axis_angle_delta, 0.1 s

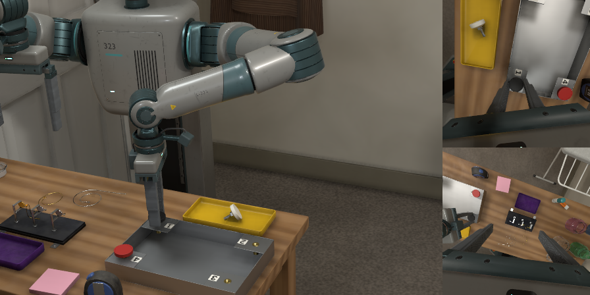R 602 -52 292, 0 0 -100, 0 -100 0, 128. L 557 203 61, 0 0 -100, 99 16 0, 39. Camera 1881 756 904, -86 -26 -43, -26 96 -5

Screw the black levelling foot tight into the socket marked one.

right position: 0.0 0.0 0.0; rotation: 0.56 -0.82 -0.07 0.1
left position: 0.0 0.0 -0.1; rotation: 0.01 -0.01 -1.00 36.0; gripper: 3.7
